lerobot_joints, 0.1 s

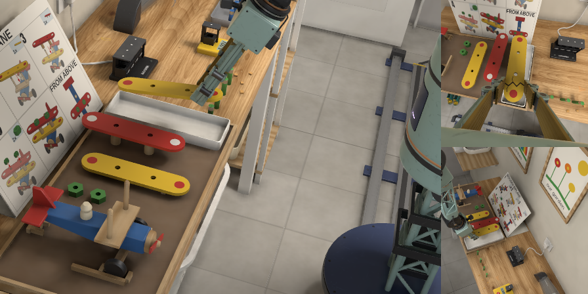R joints -28 37 138 19 -21 7, 623 272 158, 42 9 -90, 6 -100 -8, 55. Torso joints 210. Camera 352 1591 1076, 13 -77 -63, -96 -25 12
{"j1.pos": -28.2, "j2.pos": 37.2, "j3.pos": 138.2, "j4.pos": 19.0, "j5.pos": -21.1, "j6.pos": 6.6, "grip.pos": 31, "t1.pos": 209.7}

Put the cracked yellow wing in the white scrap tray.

{"j1.pos": -30.8, "j2.pos": 41.8, "j3.pos": 137.3, "j4.pos": 31.3, "j5.pos": -25.1, "j6.pos": 0.4, "grip.pos": 25, "t1.pos": 209.6}
